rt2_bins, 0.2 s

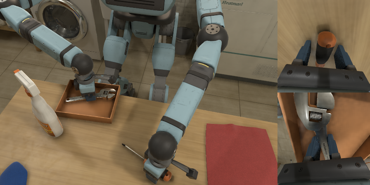R 599 -73 23, 0 0 -100, 92 40 0, 22. L 840 250 15, 0 0 -100, 91 -43 0, 59. Camera 1123 249 748, -62 -14 -77, -22 97 0

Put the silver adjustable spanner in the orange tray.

0 128 128 125 128 128 128 255 128 128 128 128 128 128 95
